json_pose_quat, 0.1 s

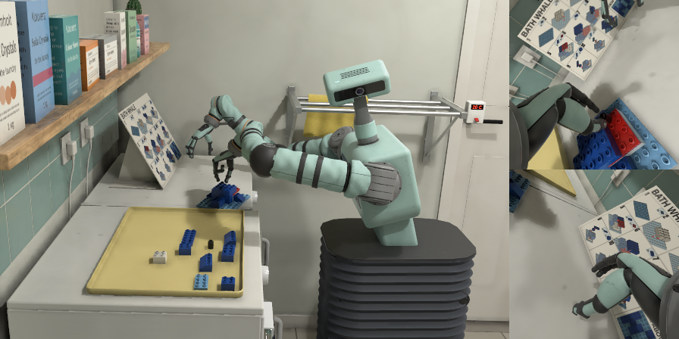R 640 -415 926, -1 0 -100, 86 51 -1, 64, tips 13 1 104, 18 78 105, 3 78 105. L 548 -151 916, 0 0 -100, -95 33 0, 8, tips 12 -26 105, 13 -55 105, 6 -38 53. Base. Camera 497 1695 1527, -3 -95 -30, -100 2 4
{"right": {"position": [0.640, -0.415, 0.926], "rotation": [0.003, -0.495, -0.869, 0.001], "gripper": 0.064, "thumb": [0.013, 0.001, 0.104], "index": [0.018, 0.078, 0.105], "middle": [0.003, 0.078, 0.105]}, "left": {"position": [0.548, -0.151, 0.916], "rotation": [0.001, -0.581, 0.814, 0.001], "gripper": 0.008, "thumb": [0.012, -0.026, 0.105], "index": [0.013, -0.055, 0.105], "middle": [0.006, -0.038, 0.053]}, "base": [0.000, 0.000, 0.000]}

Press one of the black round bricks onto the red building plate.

{"right": {"position": [0.640, -0.414, 0.926], "thumb": [0.012, 0.000, 0.104], "index": [0.018, 0.077, 0.106], "middle": [0.003, 0.077, 0.105]}, "left": {"position": [0.549, -0.121, 0.940], "rotation": [0.001, -0.595, 0.804, 0.000], "gripper": 0.013, "thumb": [0.013, -0.021, 0.105], "index": [0.013, -0.057, 0.105], "middle": [0.006, -0.038, 0.057]}}
